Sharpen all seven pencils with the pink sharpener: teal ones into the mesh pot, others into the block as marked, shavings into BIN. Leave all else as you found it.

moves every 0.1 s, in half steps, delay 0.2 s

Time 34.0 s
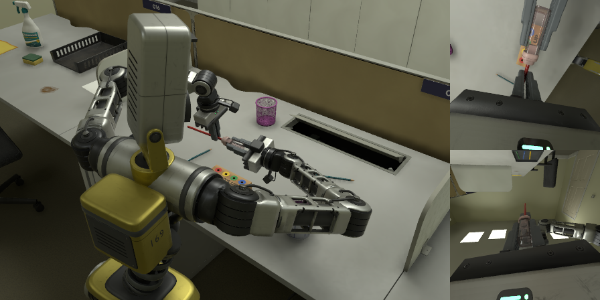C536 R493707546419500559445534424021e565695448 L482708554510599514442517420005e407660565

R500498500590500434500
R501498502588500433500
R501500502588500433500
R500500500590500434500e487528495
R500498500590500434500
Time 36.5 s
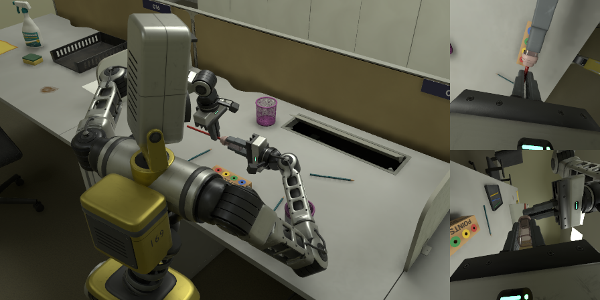C536 R492707546419500559494400493021e541728445 L482708554510599514442517420005e407660565

R497498502417500563500
R497498502409500569500
R497498502407500570500
R498498501407500570500e530472501
R498498501409500569500
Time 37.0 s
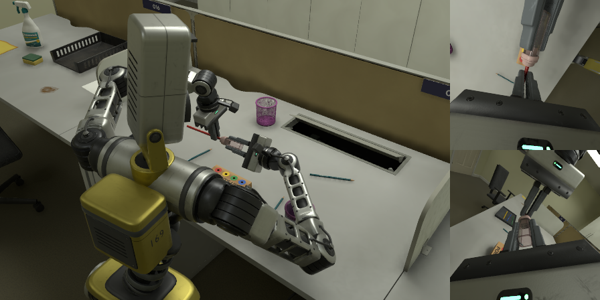C536 R492707546419500559541428556021e546724444 L481708554510599514442517420005e407660565

R497498502408500567500
R497498502407500570500
R497500502407500570500
R498500504407500570500
R500500503406500568500
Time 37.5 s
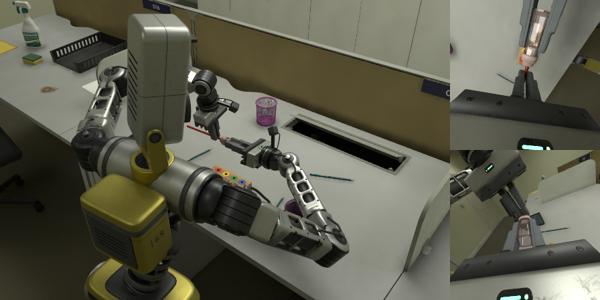C536 R492707546419500559557527578021e553717444 L481708554510599514442517420005e406660565

R498500501406500568500
R498500501407502570500
R497500502407500570500
R497500502406500568500
R498500501406500568500e520458511
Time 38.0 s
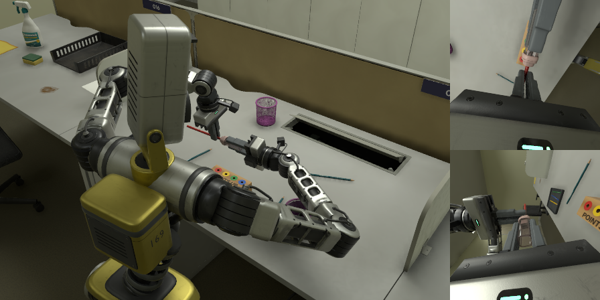C536 R492707546419500559512598518021e558709445 L481708554510599514442517420005e407660565

R498500501407500570500
R497500502406500568500
R497500502406500568500
R498500501409500569500
R498500501409500569500
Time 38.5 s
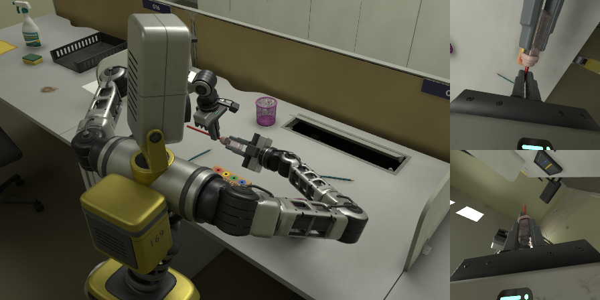C536 R492707546419500559456565439021e563699447 L481708554510599514442517420005e407660565

R498500501406500568500
R497500502406500568500
R498500501410500566500
R498500501426500555500
R498500501452500536500
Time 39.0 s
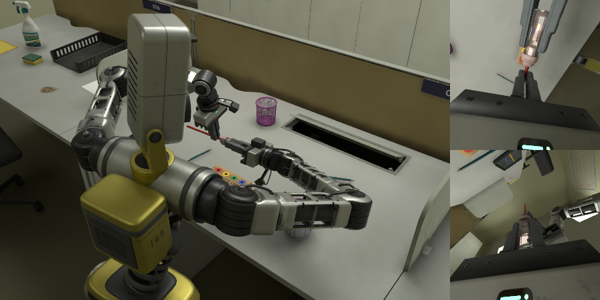C536 R492707546419500559445465424021e565691450 L481708554510599514442517420005e407660565

R502500499500500500500
R503500498546500465500
R505500497576502444500
R505500497589502435500
R506500498591500431500
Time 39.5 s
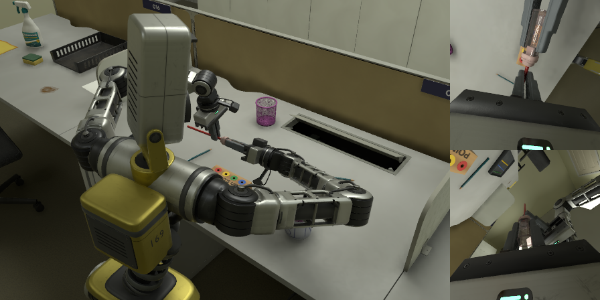C536 R492707546419500559446462425021e566689450 L482708554510599514442517420005e407660565

R503500500593500430500
R501500502593500430500
R501500502594500432500
R500500500594500432500
R500500500592502433500
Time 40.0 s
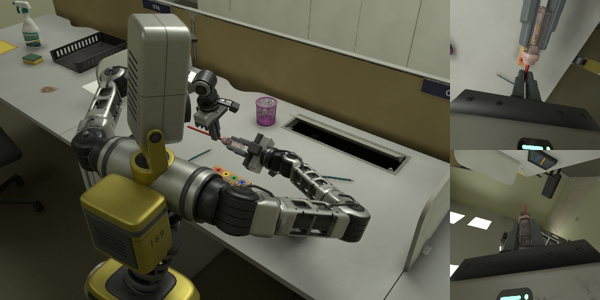C536 R493707546419500559456566439021e564698447 L482708554510599514442517420005e407660565

R500500500594502432500
R500500500593500430500
R500498500593500430500e486524498
R500498500593500430500
R500498500594500432500
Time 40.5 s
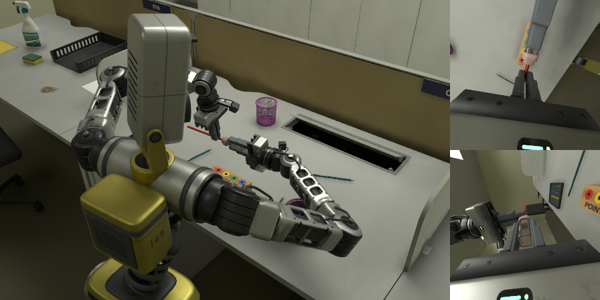C536 R493707546419500559516596521021e559708444 L482708554510599514442517420005e407660565

R500500500594500432500
R500500500594500432500
R499500498593500430500
R499500498591502431500
R497500500592500433500
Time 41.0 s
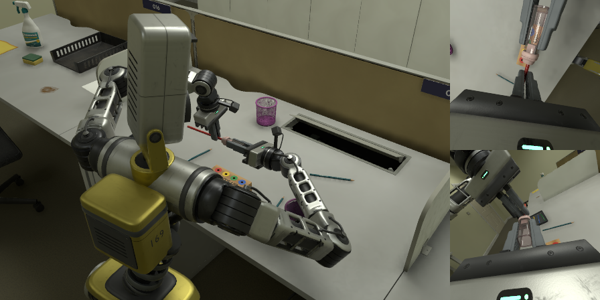C536 R493707546419500559558518580021e554716444 L482708554510599514442517420005e407660565

R497500500594498432500
R500500500593500430500e480520502
R498500501593500430500
R493500505593500430500
R493502505586500437500
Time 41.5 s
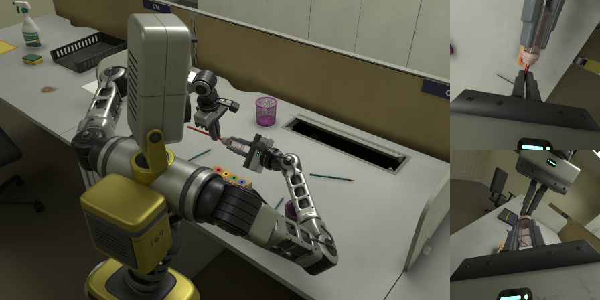C536 R493707545419500559535420549021e547724443 L482708554510599514442517420005e407660565

R493500505566500451500
R495500503511500492500
R497500502455500534500
R497500502421500558500
R497498502409500569500
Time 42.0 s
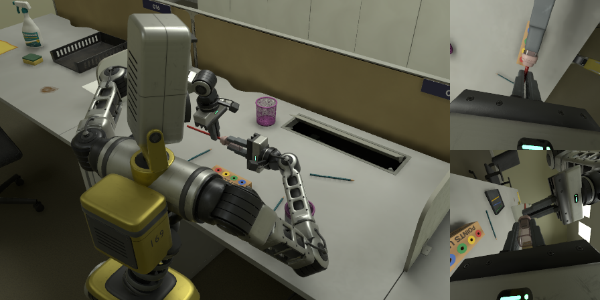C536 R492707546419500559505400507021e542728445 L482708554510599514442517420005e407660565

R497498502406500571500
R498498501404500572500e532470500
R498498501404500572500
R497498502403500571500
R497498502404500572500
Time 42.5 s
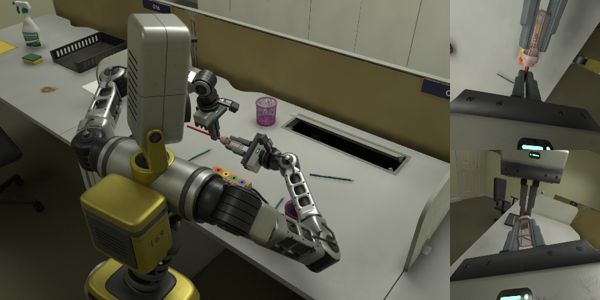C536 R492707546419500559554459574021e548722444 L482708554510599514442517420005e407660565

R498500501404500572500
R498500501404500572500
R498500504404500572500
R498500504405500569500
R498500501405500569500
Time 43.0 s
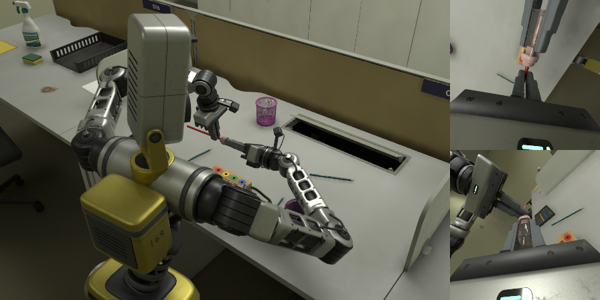C536 R492707546419500559545564562021e555714445 L482708554510599514442517420005e407660565

R498500501404502572500
R497500502404500572500
R497500502404500572500
R498500501403500571500
R498500501403500571500
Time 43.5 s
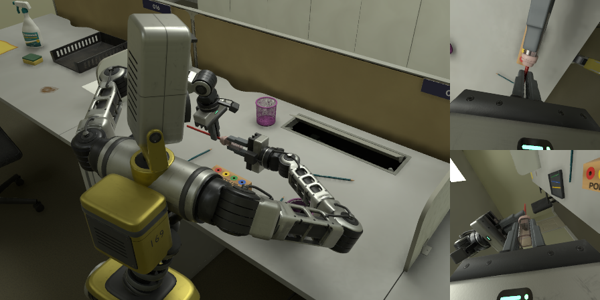C536 R492707547419500559486597481021e560706446 L481708554510599514442517420005e407660565

R498500501403500571500
R497500502404500572500e514460512
R497500502404500572500
R498500501403500571500
R498500501405500569500
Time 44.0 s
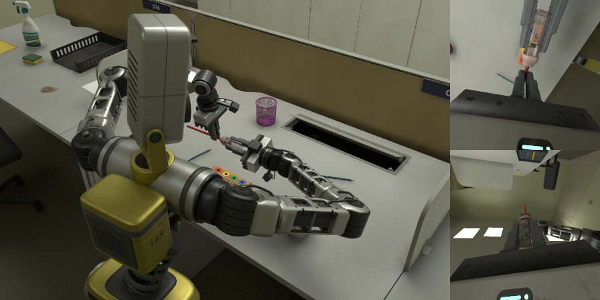C536 R492707546419500559442521421021e564696448 L481708554510599514442517420005e407660565

R498500501413500564500
R497500502428500553500
R497500502457500533500
R498500501484500512500
hold
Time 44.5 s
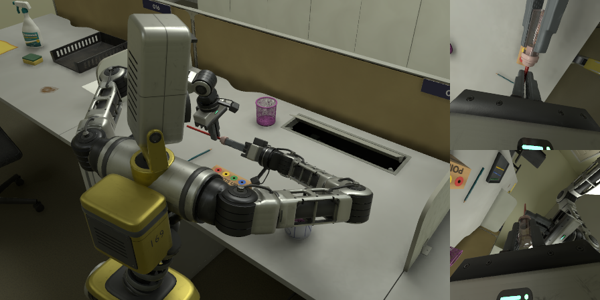C536 R492707546419500559456433440021e566687451 L481708554510599514442517420005e407660565

hold
R502500499528502480500
R505500497559500456500
R505502497580500439500
R506502498589500435500
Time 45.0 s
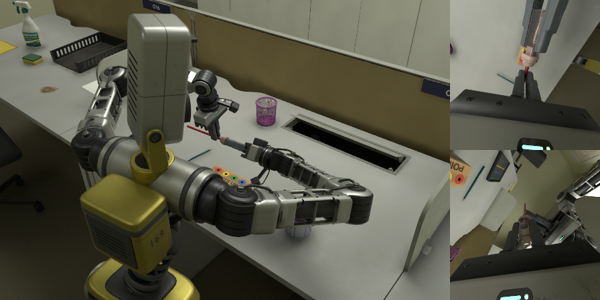C536 R492707546419500559451446432021e566688451 L482708554510599514442517420005e407660565

R504500499592500433500
R503500500593502430500
R500500500593502430500
R500500500594500432500
R500500500594500432500
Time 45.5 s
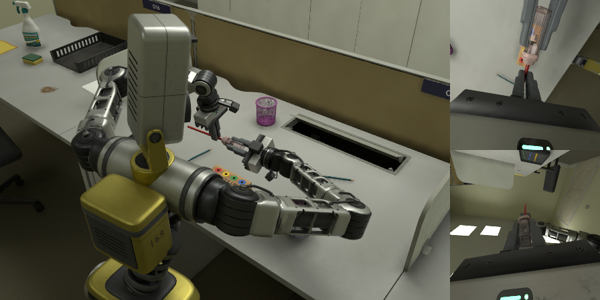C536 R493707546419500559448548429021e564696447 L482708554510599514442517420005e407660565

R501500502593500430500
R500498500593500430500
R500498500592500433500
R500498500592500433500
R500500500593500430500
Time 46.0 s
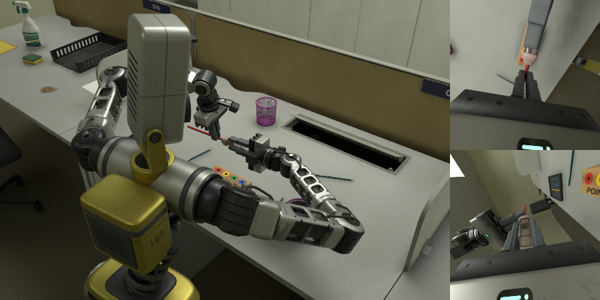C536 R493707546419500559503600504021e561705445 L482708554510599514442517420005e407660565

R500500500593500430500
R500500500594500432500e480528497
R499500498594500432500
R499498498594500432500
R498498501594500432500
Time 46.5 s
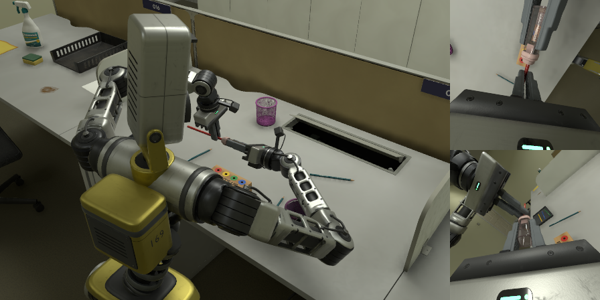C536 R493707546419500559554540574021e555714444 L482708554510599514442517420005e407660565

R498500501593500430500
R499500498593500430500
R499500498594500432500
R497502502594500432500
R495502503591500431500
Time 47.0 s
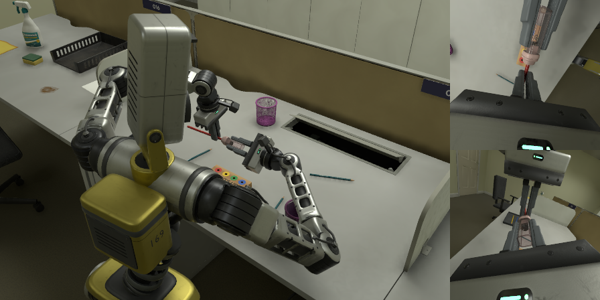C536 R493707545419500559545435561021e548722443 L482708554510599514442517420005e407660565

R493500505583500437500
R493500505568500450500
R495500503523500484500
R497500502475500520500
R497498502439500545500e522484499
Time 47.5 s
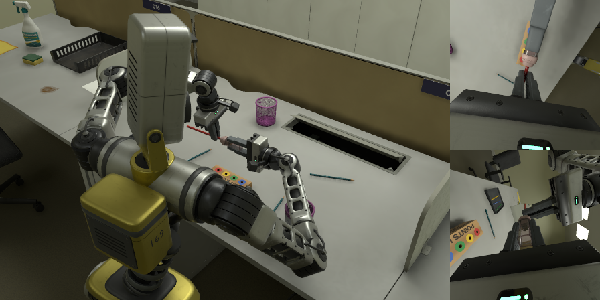C536 R492707546419500559498400497021e541728445 L482708554510599514442517420005e407660565

R497498502418500560500
R498498501411500568500
R497498502407500570500
R497498502407500570500
R498498501407500570500
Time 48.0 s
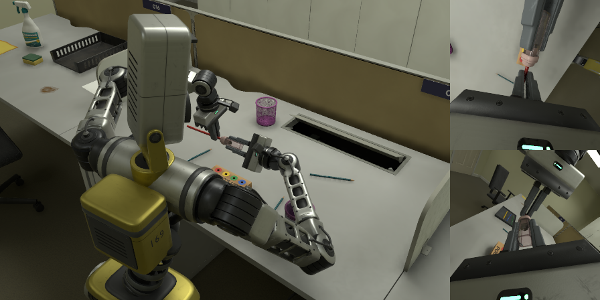C536 R492707546419500559541428556021e546725445 L482708554510599514442517420005e406660565

R497498502407500570500
R497498502407500570500
R497500502407500570500e528464502
R500500503406500568500
R500500503406500568500
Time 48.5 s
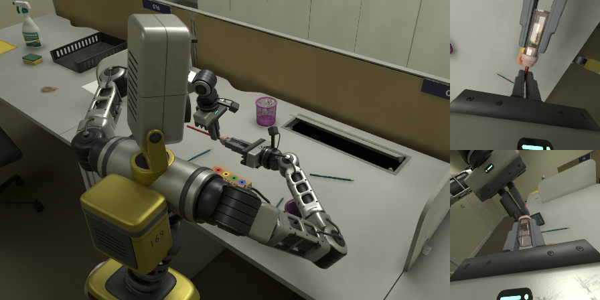C536 R492707546419500559557527578021e552718444 L481708554510599514442517420005e407660565

R498500504407500570500
R497500502407502570500
R498500501406502568500
R498500501407500570500
R497500502407500570500
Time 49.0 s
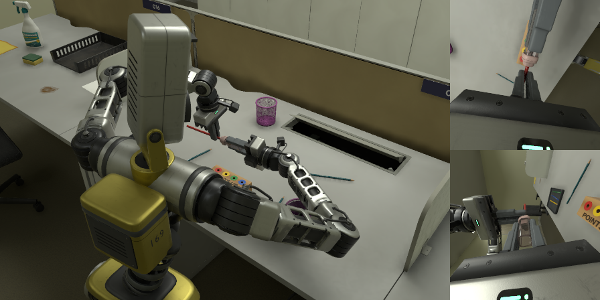C536 R492707546419500559513598517021e558709445 L481708554510599514442517420005e407660565

R497500502406500568500
R498500501406500568500
R498500501407500570500
R498500501409500569500
R498500501408500567500
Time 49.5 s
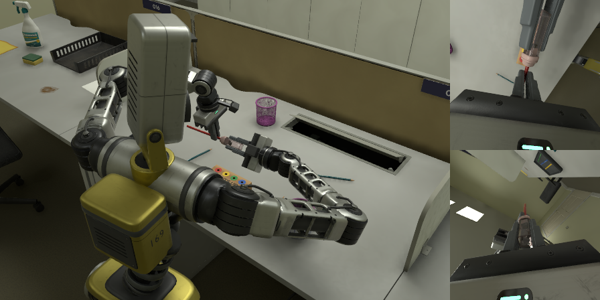C536 R492707546419500559455565439021e563700447 L481708554510599514442517420005e407660565

R498500501406500568500
R497500502407500570500
R498500501410500566500
R498500501426500555500
R498500501450500537500
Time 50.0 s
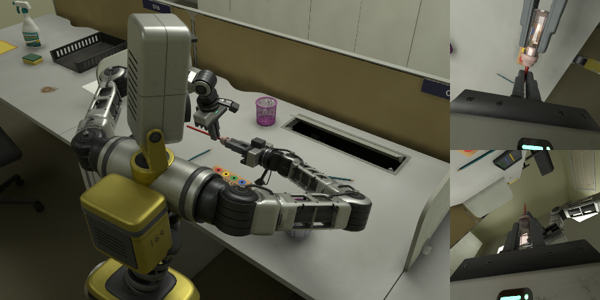C536 R492707546419500559445465424021e565692450 L481708554510599514442517420005e407660565

R502500499500500500500
R505500497548500464500
R505500497576502444500
R506500498587502436500
R504502499591500431500
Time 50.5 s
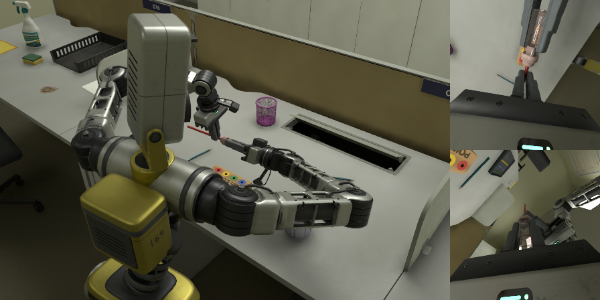C536 R492707546419500559446463425021e566690450 L482708554510599514442517420005e407660565

R503502500593500430500
R501500502594500432500
R501498502594500432500
R500498500593502430500
R500500500593502430500
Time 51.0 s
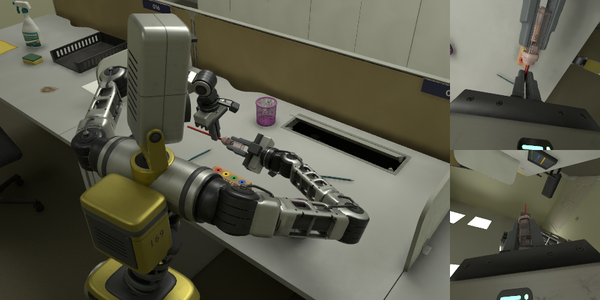C536 R493707546419500559456566439021e563699447 L482708554510599514442517420005e407660565

R500500500594500432500
R500500500592500433500e485530496
R500498500592500433500
R500498500593500430500
R500500500593500430500
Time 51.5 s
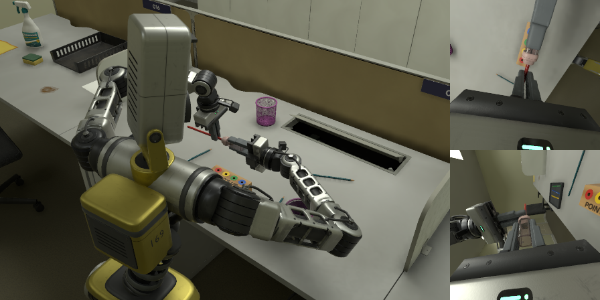C536 R493707546419500559515596521021e559708445 L482708554510599514442517420005e407660565

R500500500594500432500
R499500498594500432500
R499500498594500432500
R499498498594500432500
R500500500593502430500
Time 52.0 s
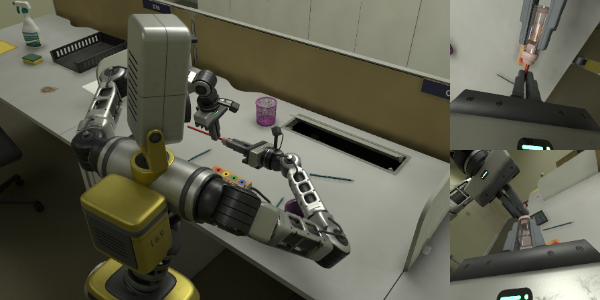C536 R493707546419500559558518579021e553717443 L482708554510599514442517420005e407660565

R498500501593500430500
R497500500593500430500e478520503
R497500502594500432500
R495500503592500433500
R493502505583500437500
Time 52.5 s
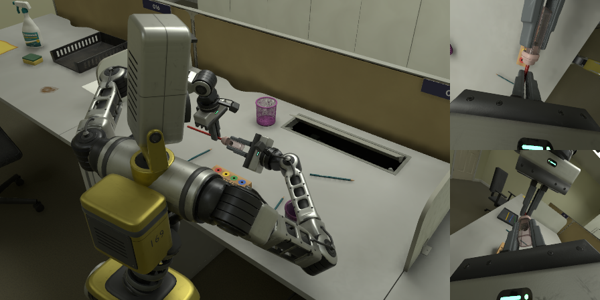C536 R493707545419500559535420548021e546724443 L482708554510599514442517420005e407660565

R493500505570500446500
R495500503541500468500
R497500502515500490500
hold
hold
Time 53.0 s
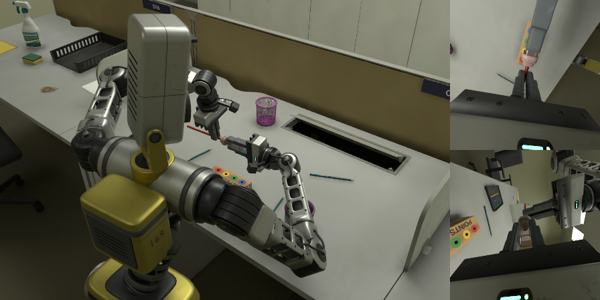C536 R492707546419500559493401491021e541728445 L482708554510599514442517420005e407660565

R497500502480500517500
R497500502457500533500
R498498501434500549500
R498498501419500562500
R497498502411500568500
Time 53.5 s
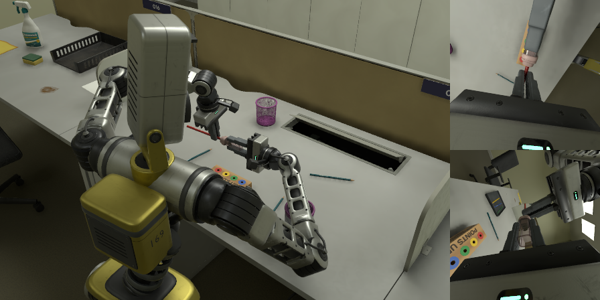C536 R492707546419500559509401512021e541728445 L482708554510599514442517420005e407660565

R497498502407500570500e529474499
R498498501407500570500
R498498501407500570500
R497498502406500568500
R498498504407500570500
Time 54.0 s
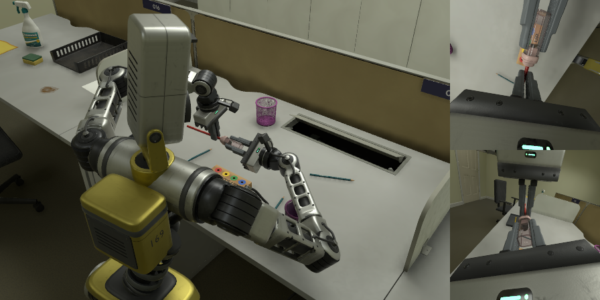C536 R492707546419500559555464575021e548722444 L482708554510599514442517420005e407660565

R497500502407500570500
R498500501407500570500
R500500503407500570500
R500500503406500568500
R498500504408500567500
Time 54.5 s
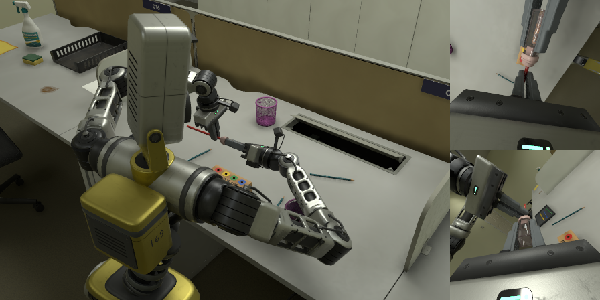C536 R492707546419500559544565562021e554715445 L482708554510599514442517420005e407660565

R498500501409502569500
R498500501407502570500
R498500501406500568500
R498500504406500568500
R497500502407500570500e518458512
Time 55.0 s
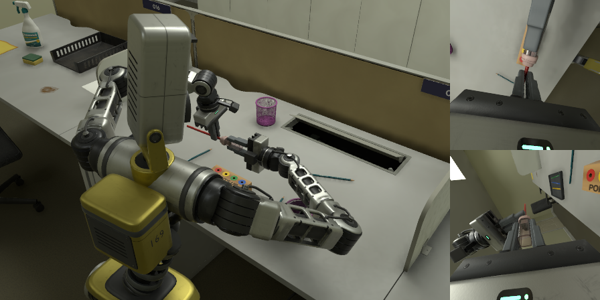C536 R492707546419500559488598483021e560707446 L482708554510599514442517420005e407660565

R498500501407500570500
R498500501406500568500
R498500501406500568500
R498500501406500568500
R498500501406500568500
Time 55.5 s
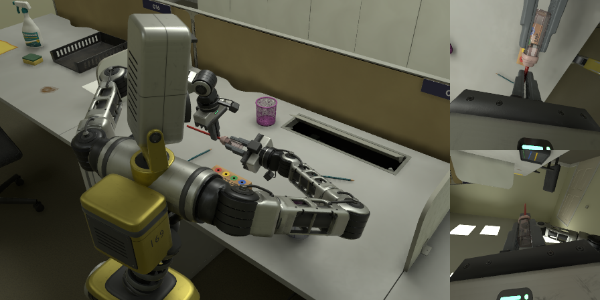C536 R492707546419500559444528422021e564697448 L481708554510599514442517420005e407660565

R498500501410500566500
R498500501426502555500
R498500501447502540500 L502500499
R498500501470500523500 L495500503
L484500512
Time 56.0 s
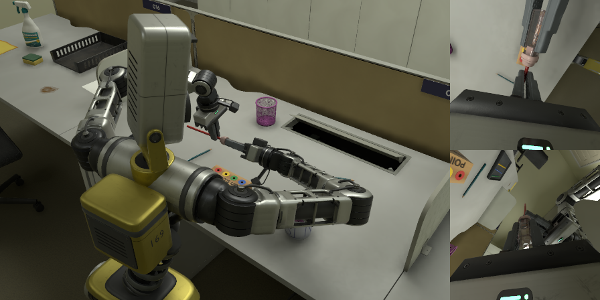C536 R492707546419500559453439436021e566688451 L482708554510599514442517420005e407660565

L468500525
L457500533
L464500525
L477500516
L490500507
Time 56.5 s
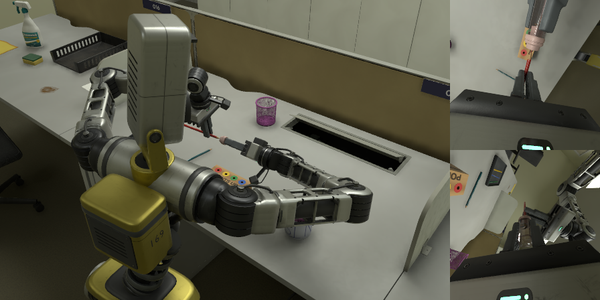C536 R491707546419500559458430442021e566687452 L474708559511598514442517420005e399661565

hold
hold
R496498483509496496500 L507516495495502493500
R490496461520492491500 L515536490490502482500e476524500
R483494434534484486500 L524566476478502462500e448548495
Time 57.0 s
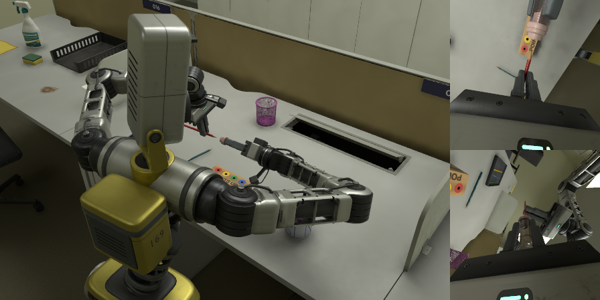C536 R492707546419500559458431441021e566687451 L473708560511598513442517420005e396661564

R477494416543480482500 L532584463466500445500
R481496431536484485500 L529578450460494433500
R488496455523488491500 L521558446460488426500
R494498477 L507528454463480426500
R498500494503498498500 L496500466465474429500
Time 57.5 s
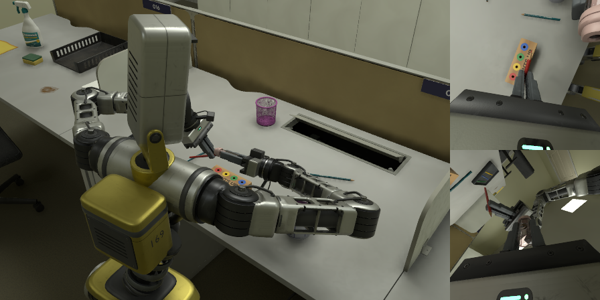C536 R487706529412494546460458418021e568690442 L480727551554583489453520414005e381676561

L485484482473472441500
R501500502500500500500 L478478493480472451500
L475474503483472455500e458482468
L462464512482464454500e460480467
L448452520482456449500e455482461
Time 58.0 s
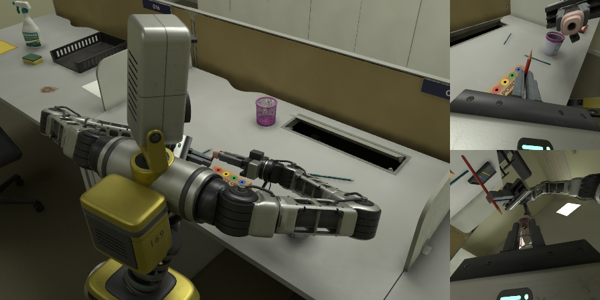C536 R487706527410494544461462416021e568690441 L476726544593536492486514402005e358684548

L443458520486460456500
L453470521491468470500
L475482513496482483500
L492492506500494493500
hold
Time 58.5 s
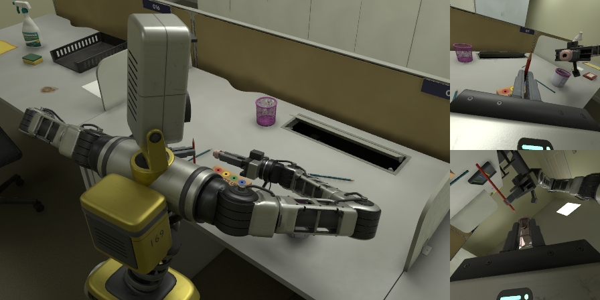C536 R487706527411494544461462416021e568690441 L463716549597502523523501403005e348679539

hold
hold
L510502508
L524502517
L543500533
L557500546
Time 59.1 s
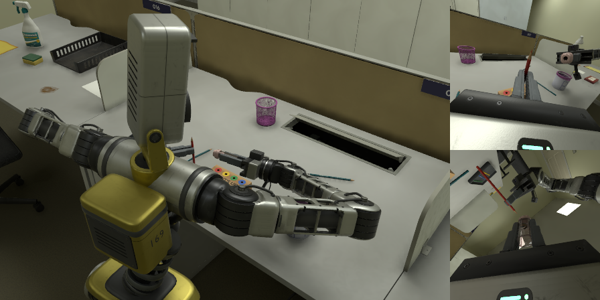C536 R487706527411494544461462416021e568690441 L464716550597500524524500403005e348680539

L563502551
L560502551
L546504538
L529506524
L512512511
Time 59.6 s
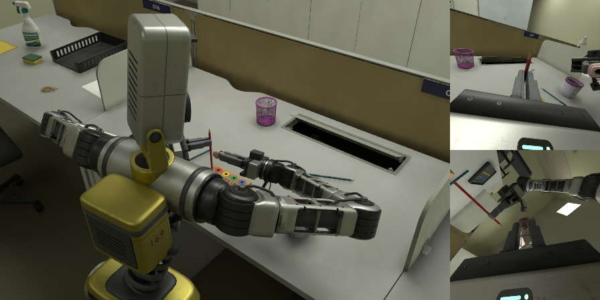C536 R487706527411494544461461416021e568690441 L479716562597500524524500403005e359688548

L501514502
L497512500
L500506500
hold
hold
